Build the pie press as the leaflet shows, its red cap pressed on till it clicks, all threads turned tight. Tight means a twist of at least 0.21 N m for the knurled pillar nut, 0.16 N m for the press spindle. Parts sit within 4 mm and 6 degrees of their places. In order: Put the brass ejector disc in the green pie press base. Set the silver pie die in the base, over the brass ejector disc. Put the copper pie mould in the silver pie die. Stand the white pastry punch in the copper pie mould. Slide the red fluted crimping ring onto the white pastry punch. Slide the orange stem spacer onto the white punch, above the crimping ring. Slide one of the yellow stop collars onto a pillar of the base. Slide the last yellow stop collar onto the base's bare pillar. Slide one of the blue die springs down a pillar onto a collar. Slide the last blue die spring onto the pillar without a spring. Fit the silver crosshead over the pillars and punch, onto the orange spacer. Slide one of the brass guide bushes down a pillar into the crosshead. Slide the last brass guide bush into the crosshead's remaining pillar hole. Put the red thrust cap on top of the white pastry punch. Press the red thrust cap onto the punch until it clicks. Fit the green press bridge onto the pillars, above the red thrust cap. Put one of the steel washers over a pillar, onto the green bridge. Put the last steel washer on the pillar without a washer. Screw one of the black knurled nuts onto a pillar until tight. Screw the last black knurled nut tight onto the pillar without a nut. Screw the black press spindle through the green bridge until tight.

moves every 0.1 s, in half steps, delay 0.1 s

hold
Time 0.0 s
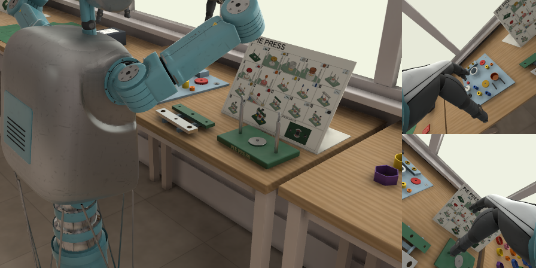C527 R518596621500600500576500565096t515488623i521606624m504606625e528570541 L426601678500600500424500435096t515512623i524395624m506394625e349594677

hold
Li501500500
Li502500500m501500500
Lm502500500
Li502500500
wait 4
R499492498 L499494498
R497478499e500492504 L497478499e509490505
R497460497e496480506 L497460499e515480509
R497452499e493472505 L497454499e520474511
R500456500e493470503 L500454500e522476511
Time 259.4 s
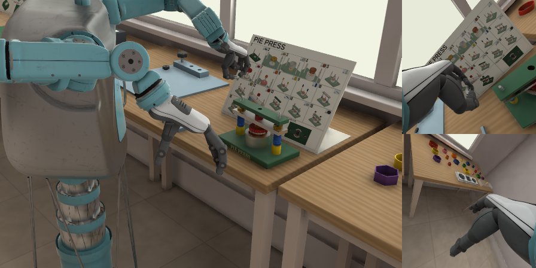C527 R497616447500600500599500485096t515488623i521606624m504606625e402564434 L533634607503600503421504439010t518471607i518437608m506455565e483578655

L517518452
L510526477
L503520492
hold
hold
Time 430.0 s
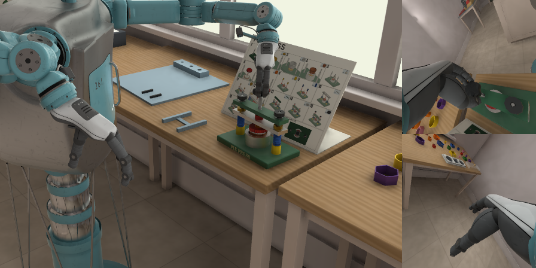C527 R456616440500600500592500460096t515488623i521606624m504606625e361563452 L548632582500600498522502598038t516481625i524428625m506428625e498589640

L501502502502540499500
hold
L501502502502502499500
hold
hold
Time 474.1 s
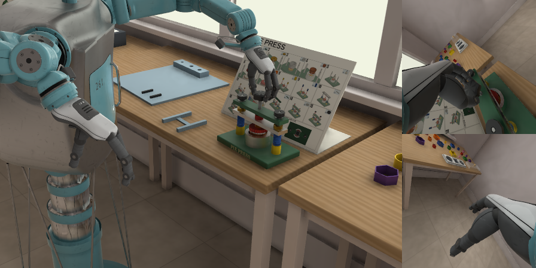C527 R457616440500600500592500460096t515488623i521606624m504606625e362562452 L548635582502600500441502581037t514478624i523426626m505427625e490579660

L493500494501594502500e528552446
L494500496502604504500
L492500497500600504500
L492500497502592504500
L492498497502566504500
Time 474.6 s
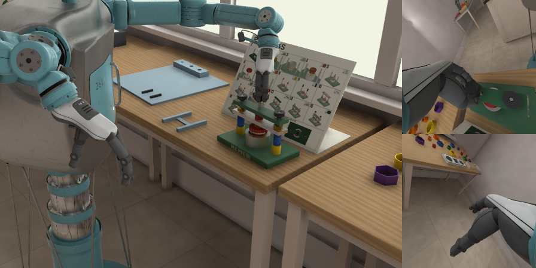C527 R457616440500600500592500460096t515488623i521606624m504606625e361562452 L548635582501600499520501598037t514479624i523426625m505428625e497589645

hold
L491498499501508502500
hold
hold
L497498499500500500500
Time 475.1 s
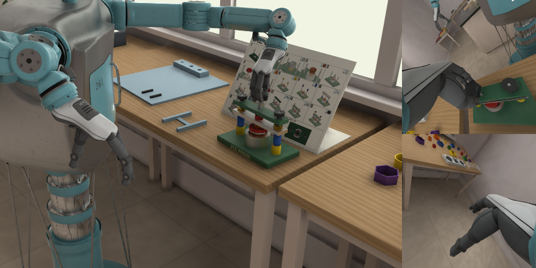C527 R457616440500600500592500460096t515488623i521606624m504606625e362562452 L548636582501600498548501588037t514480624i523427625m505429625e499589632

hold
Lt505473493
hold
hold
L500500500500500500500
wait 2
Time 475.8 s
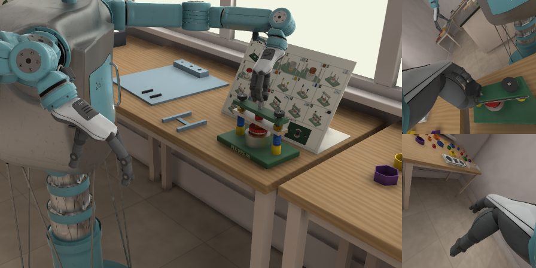C527 R457616440500600500592500460096t515488623i521606624m504606625e362562452 L548636582502600498548501588037t515480624i524427625m505429625e499589632

hold
L494498500502496504500t502484496i499508498m500507498
L491498499502486506500t500497500i500501500m500501500
L492500501502456504500t501501500i500499500m500499500
L494498500501424502500t502501500i500498500m500498500
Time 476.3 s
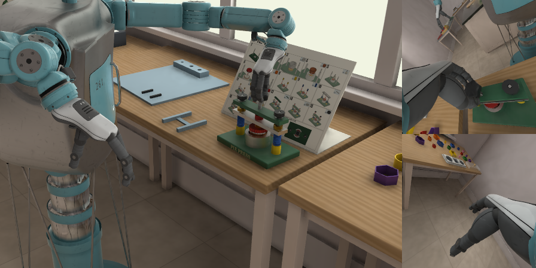C527 R457616440500600500592500460096t515488623i521606624m504606625e362562452 L548636582500600499535500594040t513483625i524427625m505428625e498590638

L494500500498406501500t502500500i500497500m500498500e469496610
L497500499498402501500t501501500i500497500m500498500
L498500501498402501500t501506500i500493500m500493500
L497500499497408499500m501492500
L497500499497414499500t500504500
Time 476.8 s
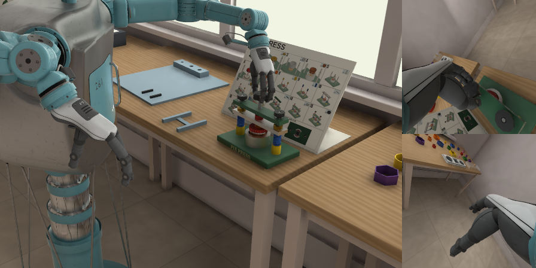C527 R457616440500600500592500460096t515488623i521606624m504606625e362562452 L547636582501600500453500588052t515487625i524420625m505420625e491585659

L497500499498414501500m501498500e495480509
L499500498498412501500e505508491
L501500497499406498500m500501500
L504500498499398498500
L504496498499400498500
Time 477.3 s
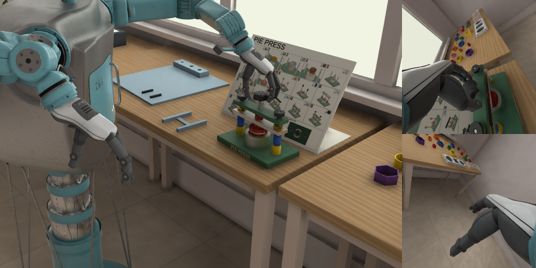C527 R457616440500600500592500460096t515488623i521606624m504606625e362562452 L547636582501600500403501526055t515488625i524419625m506418625e493585655

L502498499499436498500
hold
L501500502500496500500
hold
hold
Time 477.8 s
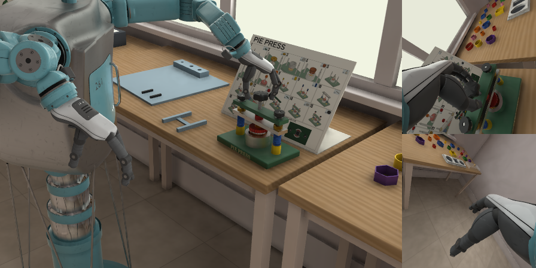C527 R457616440500600500592500460096t515488623i521606624m504606625e362562452 L547635582502600500400502497055t515488625i524419625m506418625e495585650

L500500500t500497500i500503500m500503500
Lt500495500i500505500m500505500
Lm500505500
Lt500495500i500505500m500505500
Lt500496500i500505500m501500500
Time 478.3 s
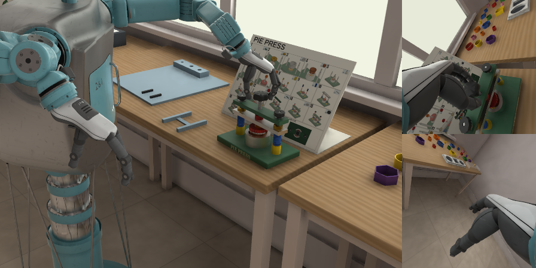C527 R457616440500600500592500460096t515488623i521606624m504606625e362562452 L547635582502600500400502497046t515483625i524423625m506423626e495585650

Lt500496500i501500500m500499500
Lt500496500i500499500
Lt500496500
Lt500495500
hold
Lt500495499i500504500m500504499
Lt501485496i499509499m500509498
Lt502476493i499514498m500513497
Lt502475492i499513497m500513496
L500500500500508500500t502474492i499514497m500513496
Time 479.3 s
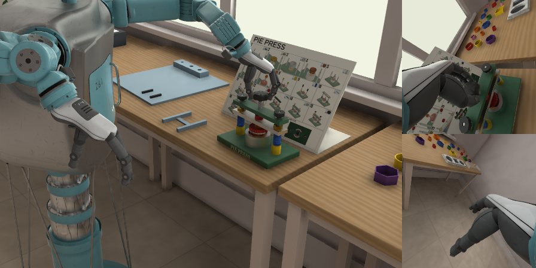C527 R457616440500600500592500460096t515488623i521606624m504606625e362562452 L547635582502600500400502497038t515477624i524424626m506423625e495585650

L500500500500536500500
L500500500501566502500
L500500500500580500500
L499500498500582500500
L499500498500574500500
